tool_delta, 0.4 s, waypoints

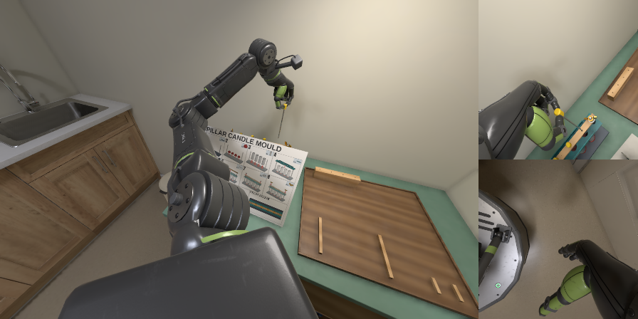R 196 988 -373, -74 67 1, 67 74 -8, 96, tips 15 -12 123, 21 106 124, 4 106 125, -13 107 122, -28 104 102. L 175 269 598, 13 99 -9, -70 3 -71, 3, tips 18 -33 106, 19 -58 107, 6 -45 63, -10 -43 56, -22 -42 51. Base. Head 73 42. Camera 1426, 0 67 74, 100 0 0

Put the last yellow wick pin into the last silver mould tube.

R500500500t500500500i500500500r500500500 L493501520500500497497t500499499i500502498m500501503r500501503l501501503 B500500500
